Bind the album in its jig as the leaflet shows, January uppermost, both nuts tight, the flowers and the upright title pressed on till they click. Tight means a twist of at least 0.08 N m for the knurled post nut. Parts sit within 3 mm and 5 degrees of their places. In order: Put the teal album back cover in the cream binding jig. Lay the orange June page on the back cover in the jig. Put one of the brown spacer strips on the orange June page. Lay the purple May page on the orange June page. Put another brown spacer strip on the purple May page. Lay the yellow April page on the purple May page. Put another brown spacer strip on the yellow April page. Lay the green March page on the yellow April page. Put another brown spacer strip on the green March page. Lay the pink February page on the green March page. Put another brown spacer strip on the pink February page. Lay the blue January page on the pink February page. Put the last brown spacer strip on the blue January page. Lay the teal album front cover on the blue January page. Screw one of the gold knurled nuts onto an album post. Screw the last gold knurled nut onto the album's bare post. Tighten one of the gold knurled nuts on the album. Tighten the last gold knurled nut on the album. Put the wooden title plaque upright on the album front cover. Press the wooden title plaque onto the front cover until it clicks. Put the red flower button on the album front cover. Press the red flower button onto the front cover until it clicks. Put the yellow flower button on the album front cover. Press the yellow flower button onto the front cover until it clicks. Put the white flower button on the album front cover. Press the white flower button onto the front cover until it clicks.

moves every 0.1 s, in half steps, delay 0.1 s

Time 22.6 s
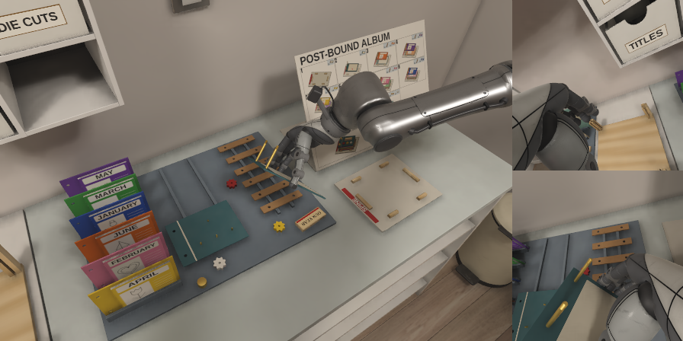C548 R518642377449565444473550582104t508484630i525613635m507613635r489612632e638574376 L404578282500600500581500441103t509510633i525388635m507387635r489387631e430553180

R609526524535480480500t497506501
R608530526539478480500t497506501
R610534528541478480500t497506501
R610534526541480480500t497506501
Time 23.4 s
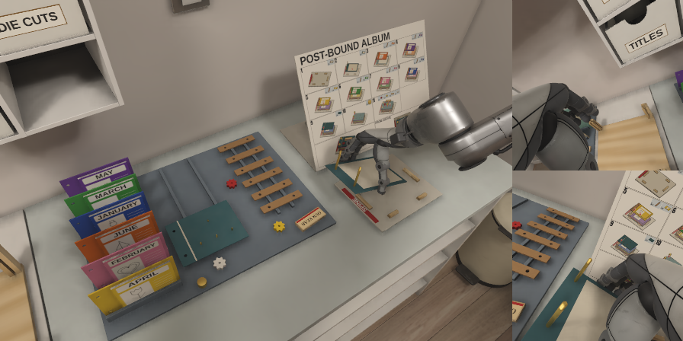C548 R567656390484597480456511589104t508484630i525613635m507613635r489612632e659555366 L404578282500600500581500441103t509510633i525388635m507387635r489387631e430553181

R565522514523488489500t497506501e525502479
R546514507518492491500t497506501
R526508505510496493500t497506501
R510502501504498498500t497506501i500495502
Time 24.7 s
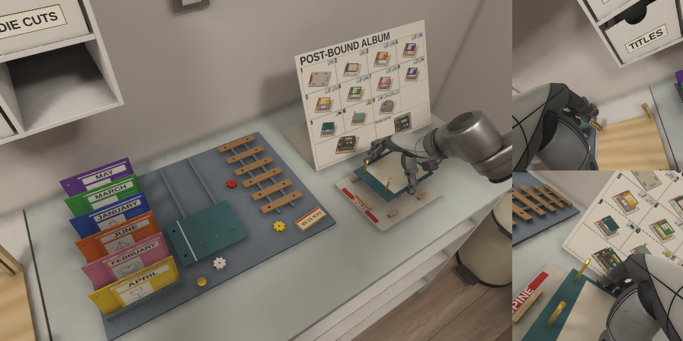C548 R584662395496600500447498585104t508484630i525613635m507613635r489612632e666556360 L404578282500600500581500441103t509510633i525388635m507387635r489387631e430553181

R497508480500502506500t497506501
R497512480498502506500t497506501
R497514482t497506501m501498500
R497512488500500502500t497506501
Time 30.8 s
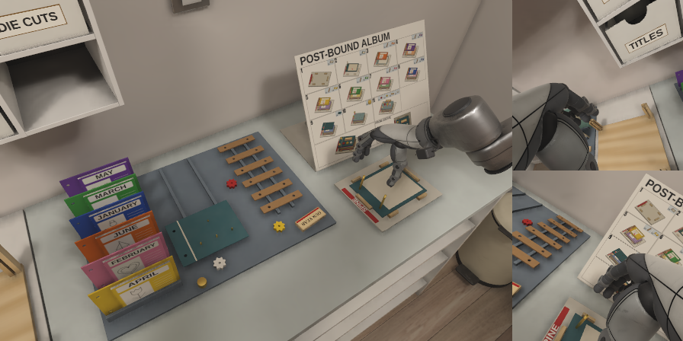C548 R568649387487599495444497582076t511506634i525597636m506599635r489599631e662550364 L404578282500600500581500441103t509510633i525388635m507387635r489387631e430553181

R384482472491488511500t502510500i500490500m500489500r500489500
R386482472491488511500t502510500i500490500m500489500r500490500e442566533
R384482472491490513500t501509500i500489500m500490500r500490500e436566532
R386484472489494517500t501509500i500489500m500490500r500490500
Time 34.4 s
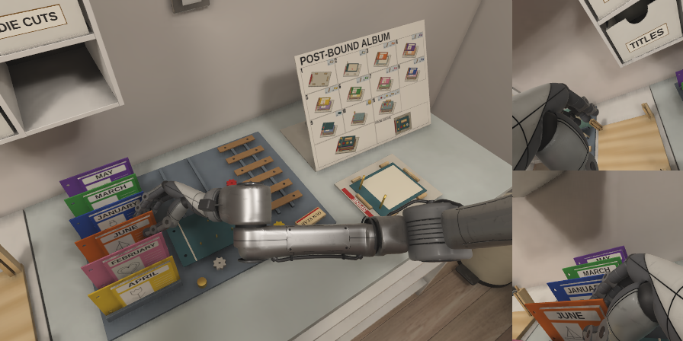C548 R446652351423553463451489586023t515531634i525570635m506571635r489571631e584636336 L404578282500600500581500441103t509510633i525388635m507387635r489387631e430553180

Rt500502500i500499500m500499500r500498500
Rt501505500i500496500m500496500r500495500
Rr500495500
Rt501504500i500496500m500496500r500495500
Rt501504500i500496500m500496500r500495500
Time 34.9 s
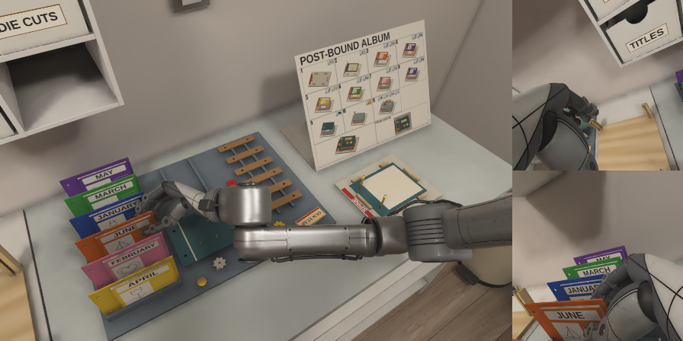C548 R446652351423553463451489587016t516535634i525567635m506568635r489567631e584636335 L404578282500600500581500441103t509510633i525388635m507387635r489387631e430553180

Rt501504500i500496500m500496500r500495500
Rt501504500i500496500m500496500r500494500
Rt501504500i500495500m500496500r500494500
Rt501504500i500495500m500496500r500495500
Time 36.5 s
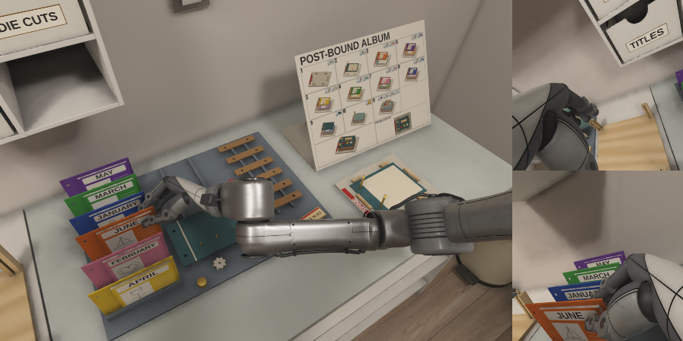C548 R447648352423553463451489587000t517542634i525559636m506558635r489557631e586634339 L404578282500600500581500441103t509510633i525388635m507387635r489387631e430553180

R527458515t505541477
R535454520t505541477
R543452524t505541477
R547448525t505541477
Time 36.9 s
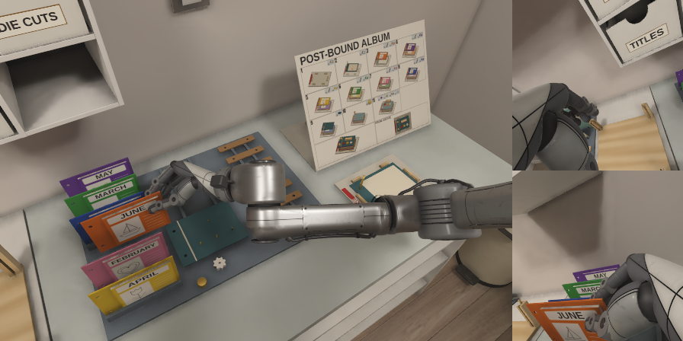C548 R453639356423553463451489587000t517542634i525559636m506558635r489557631e591631345 L404578282500600500581500441103t509510633i525388635m507387635r489387631e430553180

R547448525t505541477e541466548
R543452522t505541477e536464544
R533464516t505541477
R523476511t505541477r500495498
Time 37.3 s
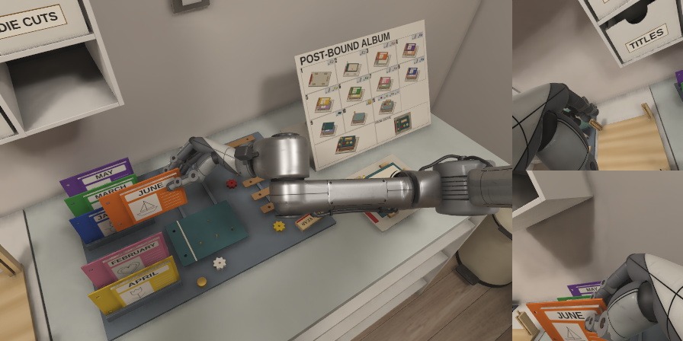C548 R463629361423553463451489587000t517542634i525559636m506558635r489557631e600625354 L404578282500600500581500441103t509510633i525388635m507387635r489387631e430553180

R512488505t505541477i495475487
Rt504541477
Rt504541477
Rt504541477
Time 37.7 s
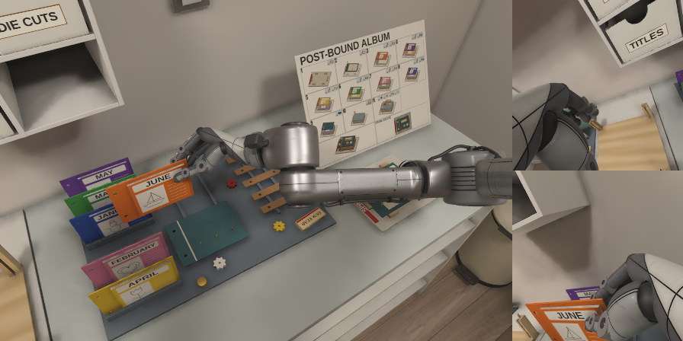C548 R466626363423553463451489587000t517542634i525559636m506558635r489557631e603622357 L404578282500600500581500441103t509510633i525388635m507387635r489387631e430553180

R504498500t504541477
R516500503496504496500t504541477
R533500508490508493500t504541477
R557502515483512489500t504541477
R579504522477516483500t504541477
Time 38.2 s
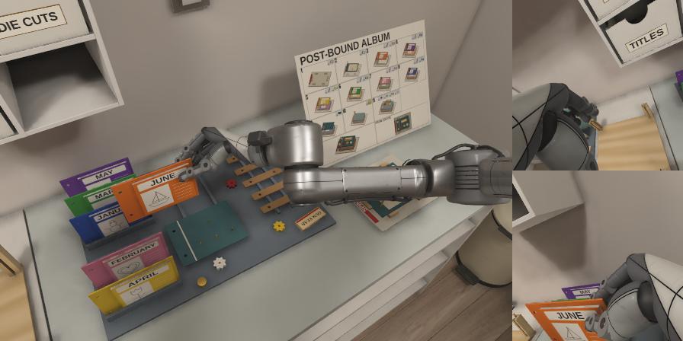C548 R469626364424553463453494588000t517542634i525559636m506558635r489557631e606622357 L404578282500600500581500441103t509510633i525388635m507387635r489387631e430553180

R598508529471520478500t504541477e570458526
R612508532469522474500t504541477e580444530
R618508536466524472500t504541478e584436527
R618510536464524472500t504541478e581430524
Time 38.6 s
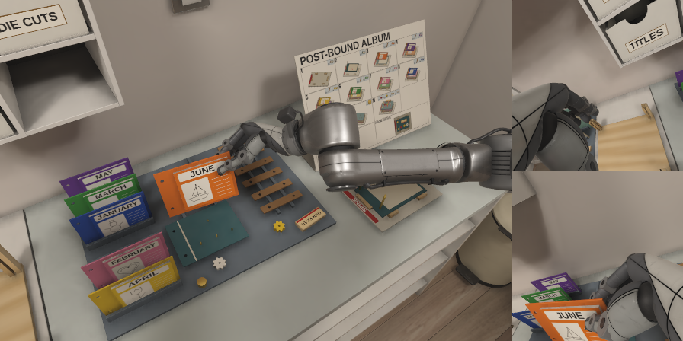C548 R489628370427557463468519593000t517542634i525559636m506558635r489557631e622614361 L404578282500600500581500441103t509510633i525388635m507387635r489387631e430553180

R618510534464524472500t504541477e579424522
R618508534464524472500t504541477e577414520
R618510536464522472500t504541478
R620510535465518474500t504541478
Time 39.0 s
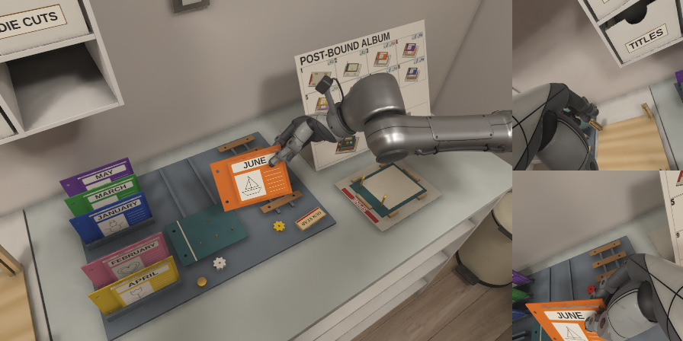C548 R515631377431561460492548587000t517542634i525559636m506558635r489557631e641598364 L404578282500600500581500441103t509510633i525388635m507387635r489387631e430553180

R620512535463510480500t504541478
R618514536463502484500t503541478i495475487
R618516536461494490500t503541478
R620516537460488494500t503541477i495474486e532432492
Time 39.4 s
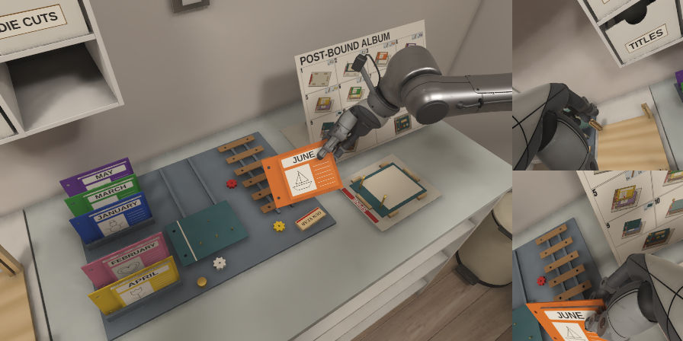C548 R541634385437559449508570571000t517542634i525559636m506558635r489557631e657575364 L404578282500600500581500441103t509510633i525388635m507387635r489387631e430553181

R618516538458486496500t503541477e516472493
R620518535458484498500t503541477e506498496
R618518534458484500500t503541477e494520500
R616516532460484500500t503541477
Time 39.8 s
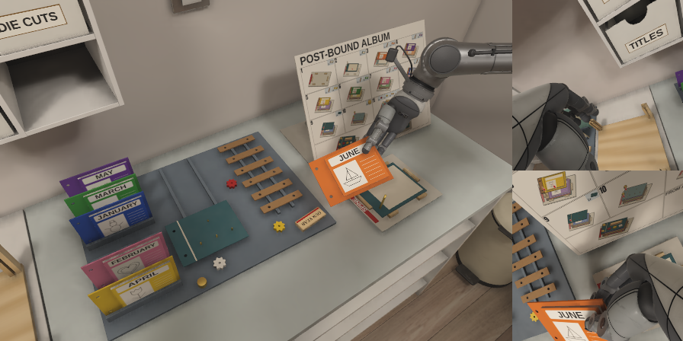C548 R567638392444541428504588547000t517542634i524559636m506558635r489557631e662567362 L404578282500600500581500441103t509510633i525388635m507387635r489387631e430553181

R606516528462486500500t503541477
R591514523466488500500t503541477
R569510516476488499500t503541477
R549506511484490499500t503541477r500496499
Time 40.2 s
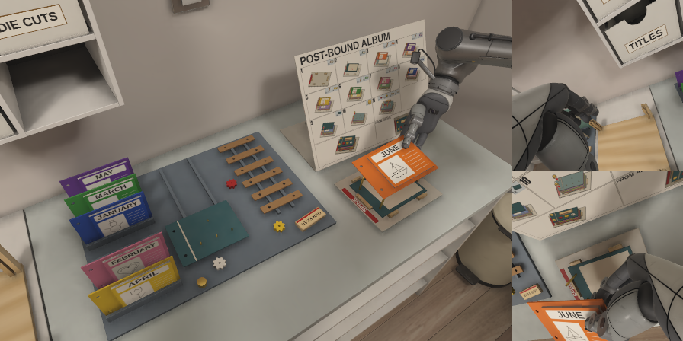C548 R591641398451518415501598520000t517542634i524559636m506558635r489557631e658573364 L404578282500600500581500441103t509510633i525388635m507387635r489387631e430553181

R528504504490494499500t502541477
R514502499t502541477
Rt502541477r500495498
Rt502540477
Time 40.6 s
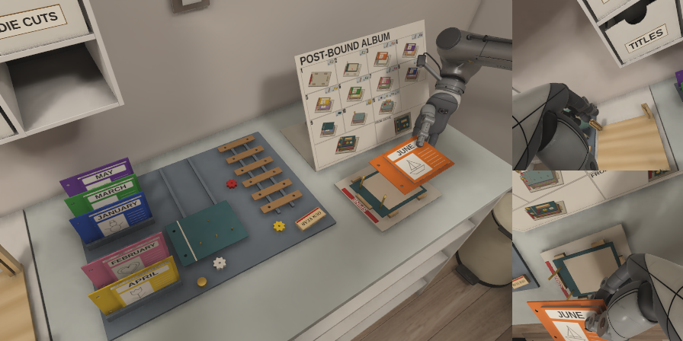C548 R598642400455511412500599512000t517542634i524559636m506558635r489557632e654576365 L404578282500600500581500441103t509510633i525388635m507387635r489387631e430553180

Rt502540477
R502498498498500500500t502540478
Rt502540478
Rt502540478
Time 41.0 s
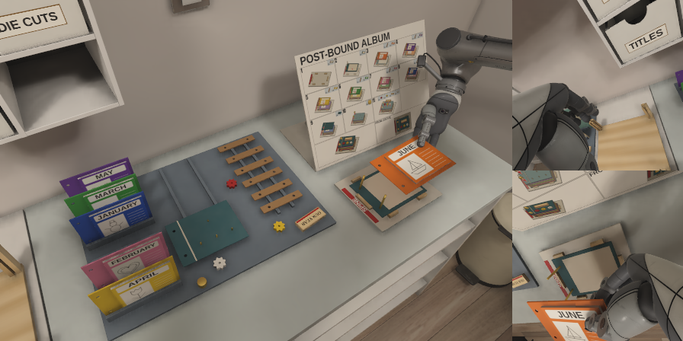C548 R598642400455510411501599511000t517542634i524559636m506558635r488556632e654576366 L404578282500600500581500441103t509510633i525388635m507387635r489387631e430553180

R500496498t502540478
Rt502540478
R498496498t501540478
R498496496t501540478
Rt501540478
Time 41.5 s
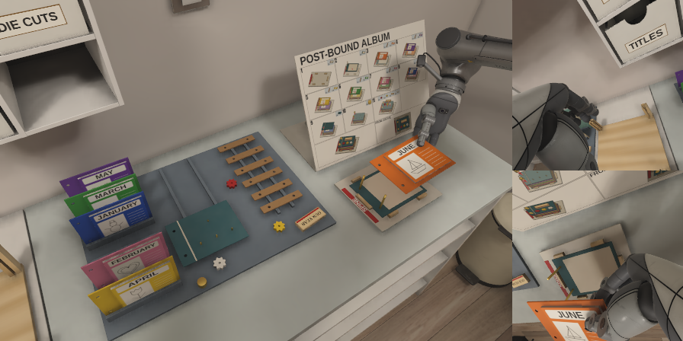C548 R598642400455510411501599511000t517542634i524559636m506558635r488556632e654577366 L404578282500600500581500441103t509510633i525388635m507387635r489387631e430553181

Rt501540478
Rt501540478
Rt501540478
R498500500t501540478
R496506502t501540478
R494516506t501540478
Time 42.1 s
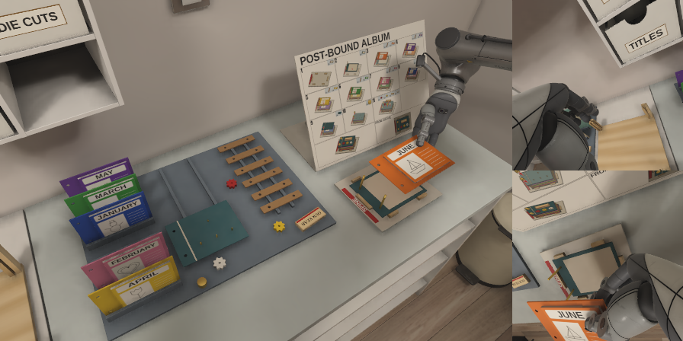C548 R598642400455510411500599511000t517542634i524559636m506558635r488556632e654577366 L404578282500600500581500441103t509510633i525388635m507387635r489387631e430553181

R491528511500498502500t501540478
R487534515500498504500t500540478
R487536515t500540478
R489532513500500502500t500540478
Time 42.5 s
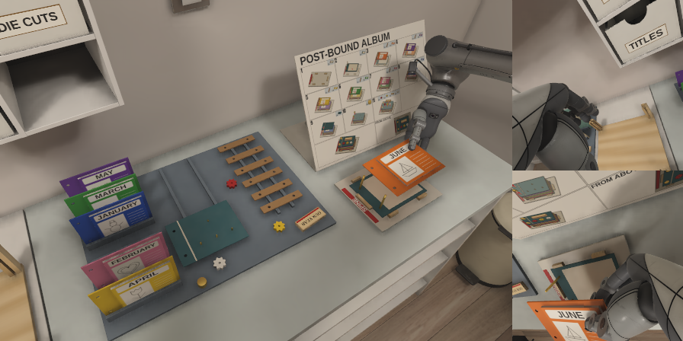C548 R595649403455509411499599511000t517542634i524559636m506558635r488556632e648583368 L404578282500600500581500441103t509510633i525388635m507387635r489387631e430553181

R492526506t500540478
R496518502t500540478
R500510498t500540478
Rt500540478
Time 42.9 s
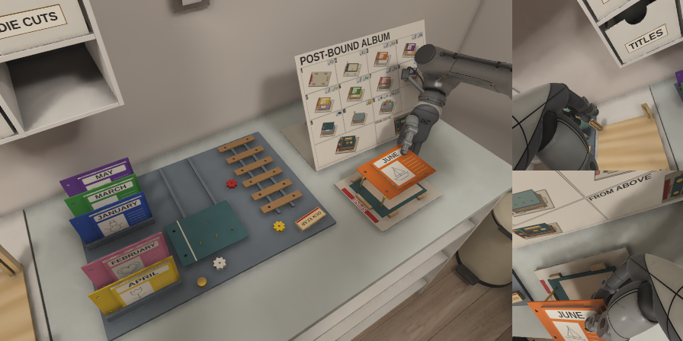C548 R594654405455508411498599510000t517542634i524559636m506558635r488556632e641588369 L404578282500600500581500441103t509510633i525388635m507387635r489387631e430553180

R500500498t500540478
R500498498t500540478
Rt500540478
Rt499540478
Rt499540478
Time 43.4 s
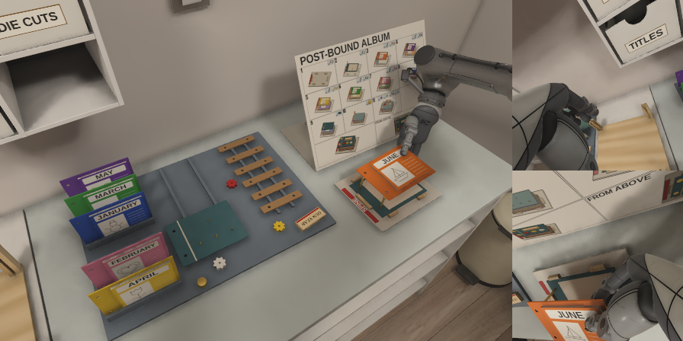C548 R594655405455509411498599510000t517542634i524559636m506558635r488556632e641589369 L404578282500600500581500441103t509510633i525388635m507387635r489387631e430553180

R500498496t499540478
R500500496t499540478
R500502496500498502500t499540478
R500504496t499540478i495473486
R500504496t499540478
R500506498t499540478
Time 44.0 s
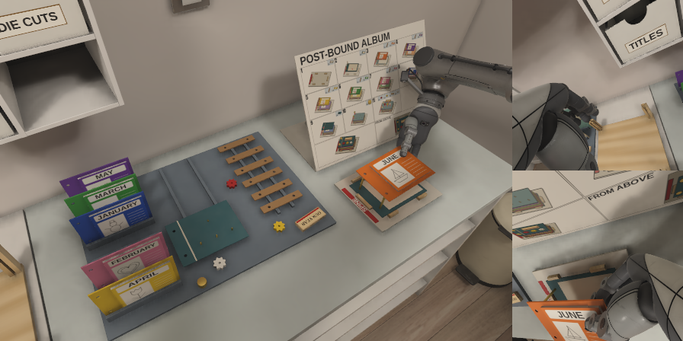C548 R594656405456508411497599510000t517542634i525559636m506558635r488556632e640589369 L404578282500600500581500441103t509510633i525388635m507387635r489387631e430553180

R500508498t499540478
R500508496t499540478
R502506496t498540478
R502504496t498540479
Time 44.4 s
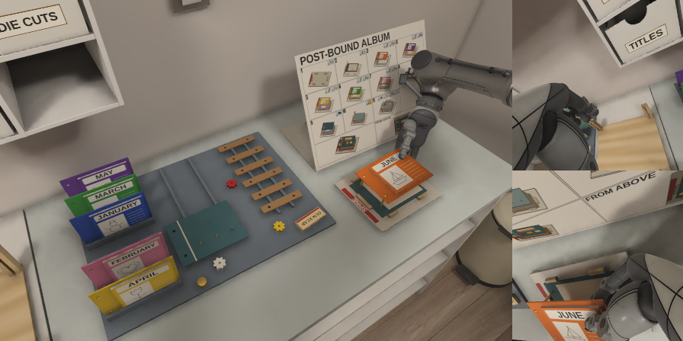C548 R594658405456508410497599510000t517542634i525559636m506558635r488556632e638591370 L404578282500600500581500441103t509510633i525388635m507387635r489387631e430553180

Rt498540479
Rt498540479
Rt498540478
Rt498540478
R500498498500500498500t498540478
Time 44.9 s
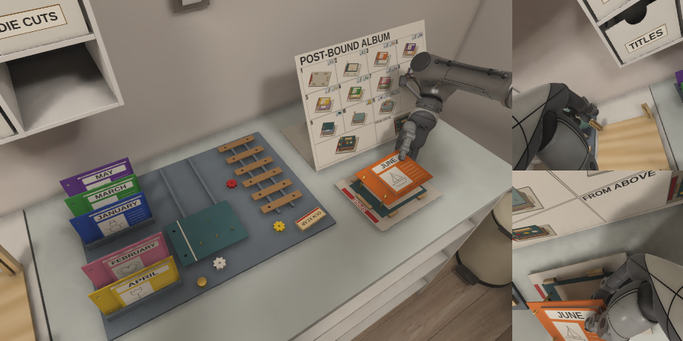C548 R594659405456508411497599510000t517542634i525558636m506558635r488556632e638591369 L404578282500600500581500441103t509510633i525388635m507387635r489387631e430553180

R500500498t498540478
R500502498502500496500t498540478
R500504496504500494500t498540478
R500504496506500492500t498540478
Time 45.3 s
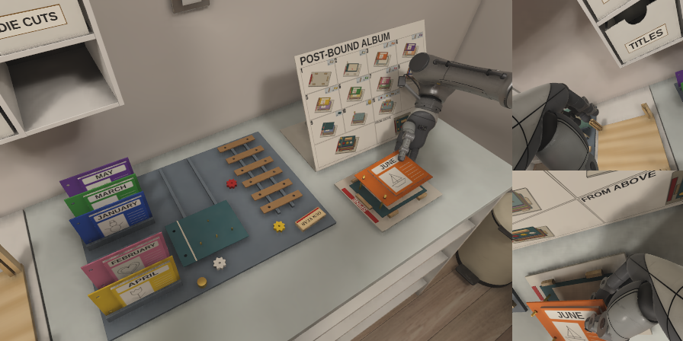C548 R594660405456510411500599511000t517542634i525558636m506558635r488556632e638591370 L404578282500600500581500441103t509510633i525388635m507387635r489387631e430553180

R500506496506500492500t498540478
R500506496506500492500t497540478
R498506496506500492500t497540478m500489494
R498504498504502492500t497540478
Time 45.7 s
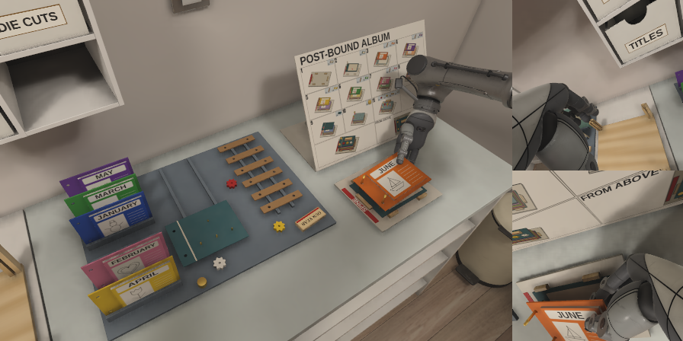C548 R594662405457516411506599515000t517542634i525558636m506558635r488556632e640590369 L404578282500600500581500441103t509510633i525388635m507387635r489387631e430553180

R500504498504502494500t497540478
Rt497522491i497486494m500495497r500498499
Rt500501500i500501500m499500500r500501500
R502502498t500500499m499501500
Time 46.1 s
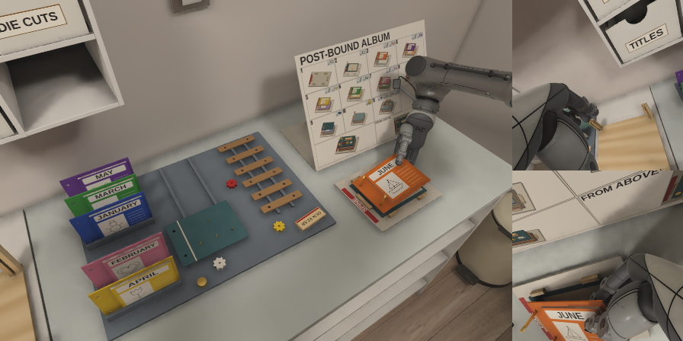C548 R593663405457520412510598517001t517540634i524558636m507557635r488556632e641590369 L404578282500600500581500441103t509510633i525388635m507387635r489387631e430553181

Rt500500499i501501500m500502500r500501500
Rt500501499i500501500r500502500
Rt500501500i500502500m500504500r500502500
Rt500498500i500505500m500508500r500505500
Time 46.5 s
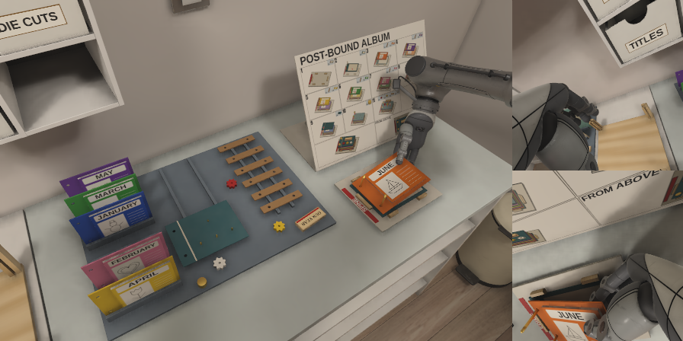C548 R593663405457520412510598517005t516538634i525560636m506557635r488558632e641590369 L404578282500600500581500441103t509510633i525388635m507387635r489387631e430553181

Rt500497500i500505500m500512501r500508500
Ri500504500m500514501
Rm501516503
Rm501517503
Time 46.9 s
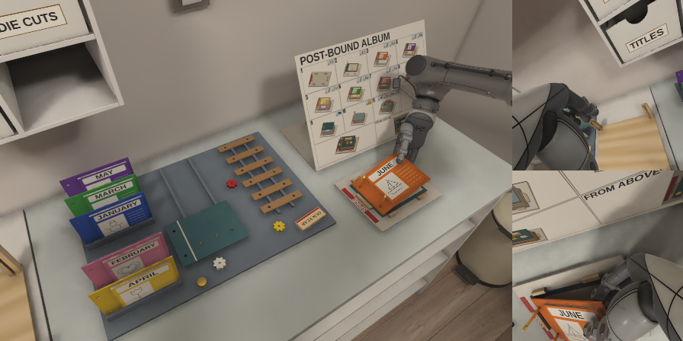C548 R593662405457521412510598518011t516535634i525565636m506558632r488565631e641589369 L404578281500600500581500441103t509510633i525388635m507387635r489387631e430553181

Rt500501500m501518504
Rm501518504
R506510502m501519504
R508510504m501520504
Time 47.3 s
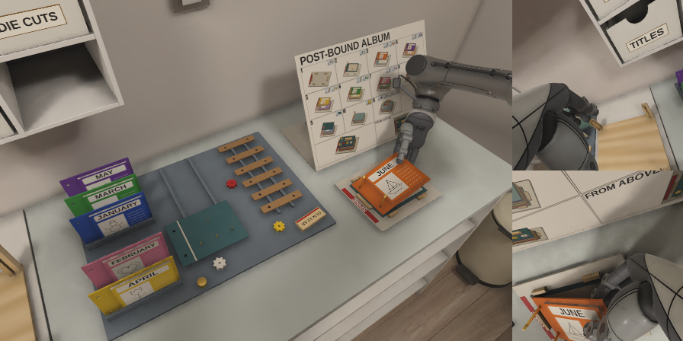C548 R593662404457521412511598518012t516535634i525566636m506561633r488566632e641589369 L404578281500600500581500441103t509510633i525388635m507387635r489387631e430553181

R510510505m501521504
R514510507m501521504
R519510509m501521503
R527512513m501521503
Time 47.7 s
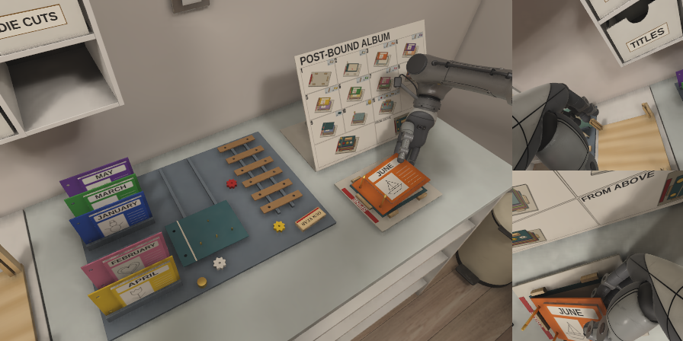C548 R594661405457521412511598518013t516536634i525566636m507564635r488566632e641589369 L404578281500600500581500441103t509510633i525388635m507387635r489387631e430553181

R533512516m500521502
R539510518
R541506518m500519502
R537492512
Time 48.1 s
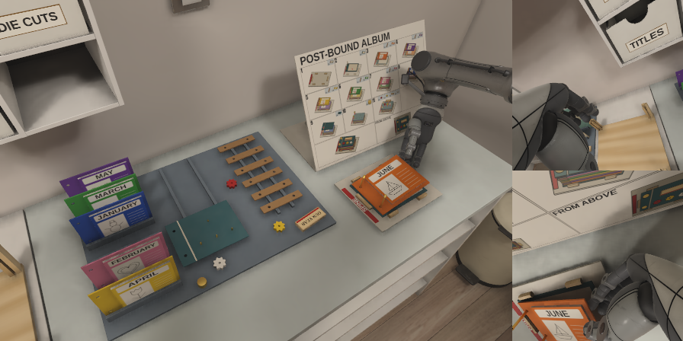C548 R601662410457521412511598518017t516536634i525566636m507571635r488566632e639589370 L404578282500600500581500441103t509510633i525388635m507387635r489387631e430553181

R532476504498498502500m500511502
R522464497502496504500t499495500i500504500m499509500r500505500
R505454490508492508500t499493500i500507500m499497499r500507500
R485456485517488513500m500490498r500506500
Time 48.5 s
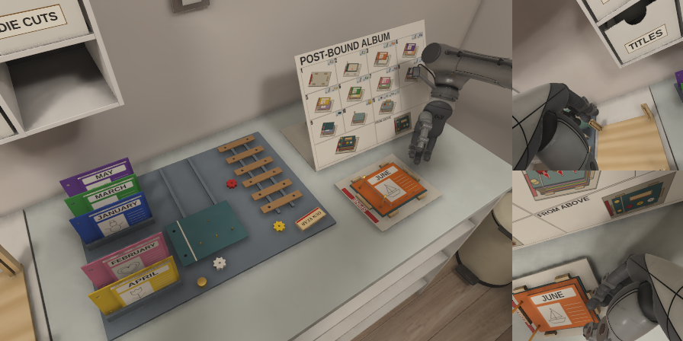C548 R606657411459521411508598520028t516533635i525568636m506586637r488569632e641586371 L404578282500600500581500441103t509510633i525388635m507387635r489387631e430553181

R469466486525484519500m500489499
R457476488531480522500m500493499
R449484491535476526500t500499500
R445488491538476528500
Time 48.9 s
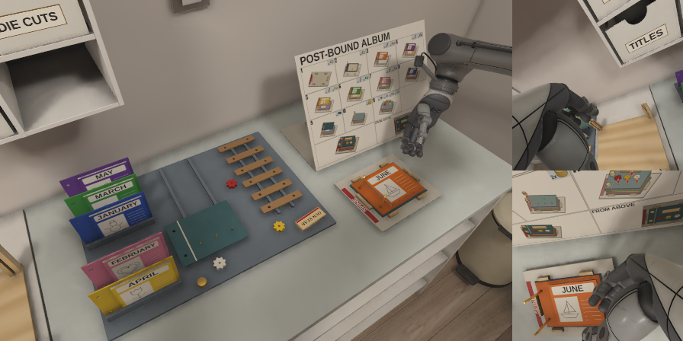C548 R599651409468534412491592539028t515529634i525573636m506574636r488574632e651580367 L404578282500600500581500441103t509510633i525388635m507387635r489387631e430553180

R445488491538476528500e523496485
R447488489538476528500
R447488489538476528500
R447490489538476528500
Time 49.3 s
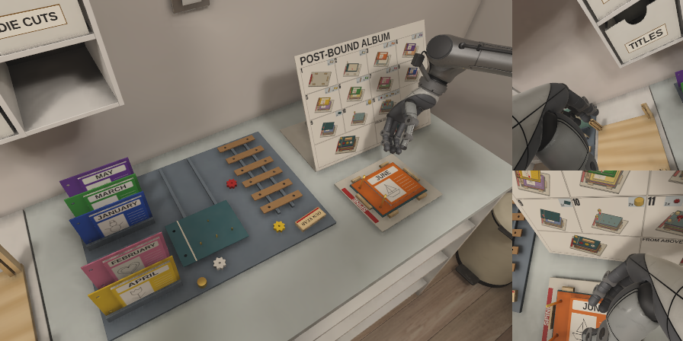C548 R587650407475553419464573558029t515528634i525573636m506574635r488574632e656579363 L404578282500600500581500441103t509510633i525388635m507387635r489387631e430553181

R447490489538476528500
R445490489537478526500
R445490487537478526500
R441496481537482520500
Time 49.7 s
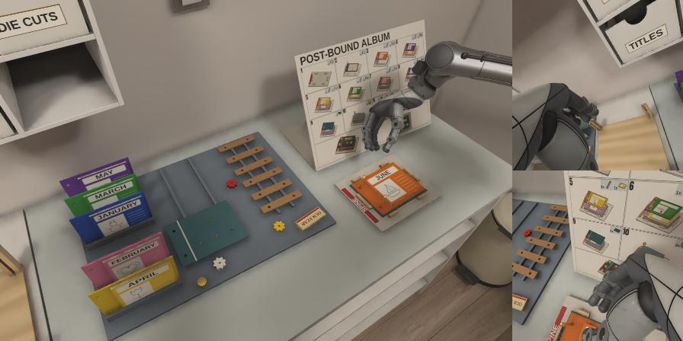C548 R576648406477570432440545566029t515528634i525573636m506574635r488574632e660583359 L404578282500600500581500441103t509510633i525388635m507387635r489387631e430553181

R432504472539488510500
R422512460540496498500
R409518451541504488500e477546491
R399522442543508484500e453584487
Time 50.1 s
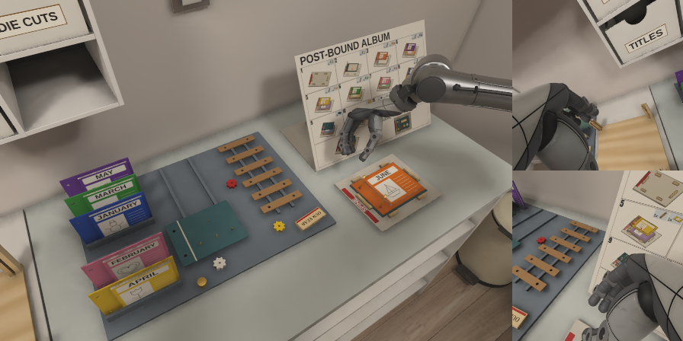C548 R560651401480586454434523571029t515528634i525573636m506574635r488574632e660587356 L404578282500600500581500441103t509510633i525388635m507387635r489387631e430553181

R392524436545512479500e425610484
R397524440543516480500
R403522447539516482500
R421518454531512484500
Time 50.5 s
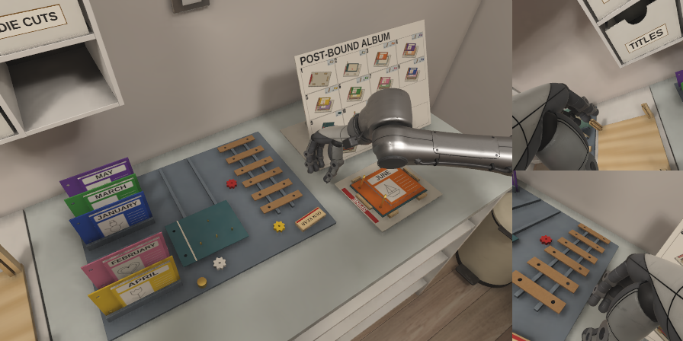C548 R538657390492598484443508582029t515528634i525573636m506574635r488574632e646608353 L404578282500600500581500441103t509510633i525388635m507387635r489387631e430553181

R444514465521508487500
R465510478514506491500
R481504489508502496500
R494500494
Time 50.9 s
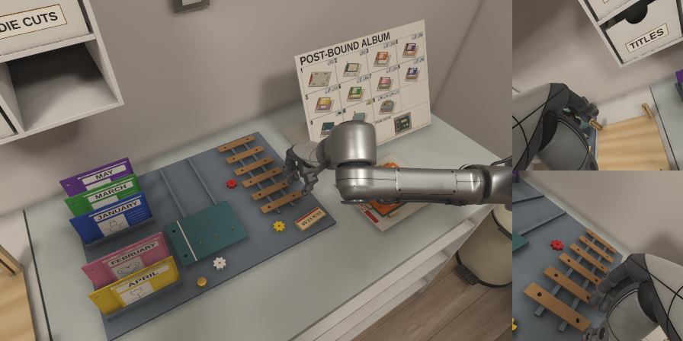C548 R527660384500600499449500586029t515528634i525573636m506574635r488574632e629620350 L404578282500600500581500441103t509510633i525388635m507387635r489387631e430553181

hold
R502500498
hold
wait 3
R504500500
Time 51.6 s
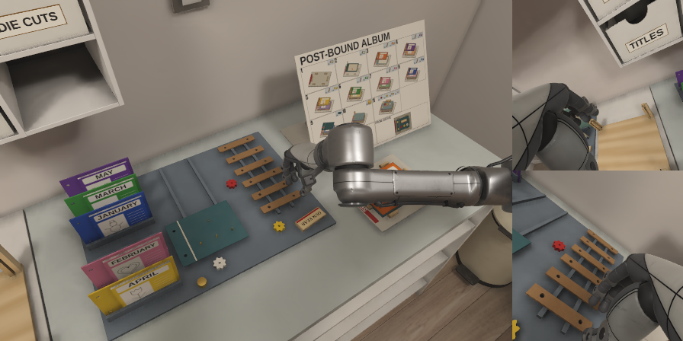C548 R527660384500600500448500586029t515528634i525573636m506574635r488574632e628621350 L404578282500600500581500441103t509510633i525388635m507387635r489387631e430553181

hold
R502500500
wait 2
R500500500
R502504500
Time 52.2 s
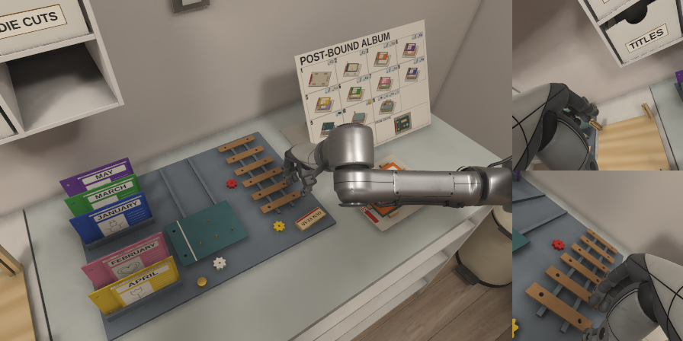C548 R527660384500600500448500586029t515528634i525573636m506574635r488574632e628621350 L404578282500600500581500441103t509510633i525388635m507387635r489387631e430553181

R502510500502502500500
R502514502
R500516502
R502518500
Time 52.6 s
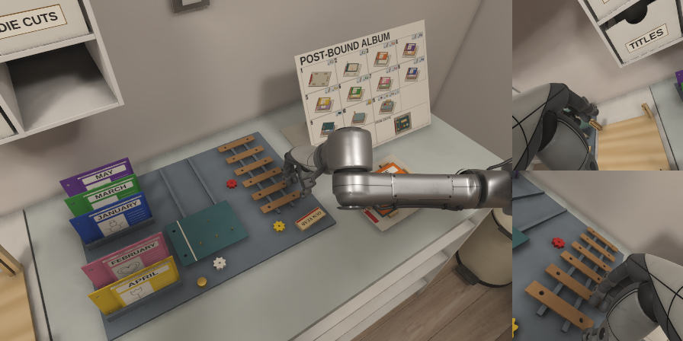C548 R527662384500600501449500586029t515528634i525573636m506574635r488574632e628622349 L404578282500600500581500441103t509510633i525388635m507387635r489387631e430553181

R502518498
R502518498
R502516500
R500512500
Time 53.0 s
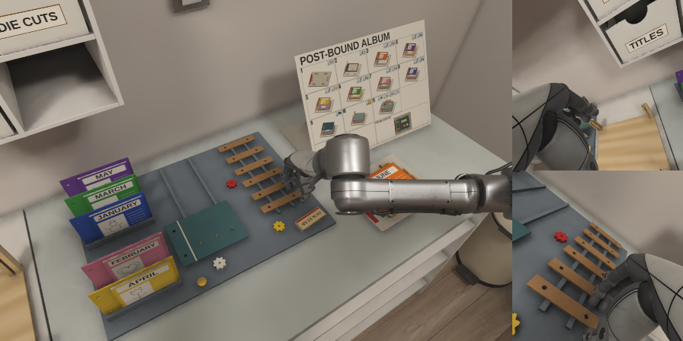C548 R527667385500600501449500586029t515528634i525573636m506574635r488574632e628623348 L404578282500600500581500441103t509510633i525388635m507387635r489387631e430553181

R500506500
R502502498
R502500498
hold
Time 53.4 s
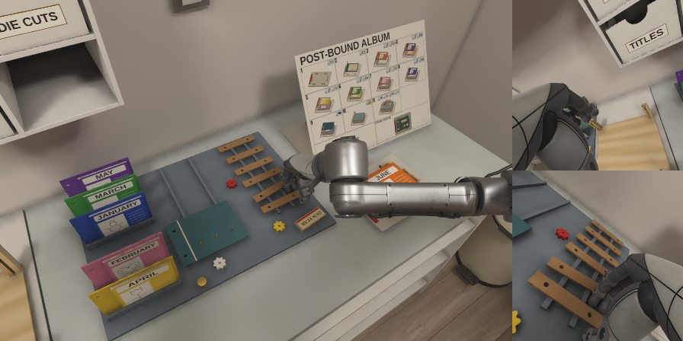C548 R527669385500600501449500586029t515528634i525573636m506574635r488574632e628624347 L404578282500600500581500441103t509510633i525388635m507387635r489387631e430553181

Rt500502500i500497500m500498500r500498500
Rt501505500i500494500m500495500r500494500
Rt501506500i500494500m500495500
R502500500t501505500i500494500m500495500r500494500
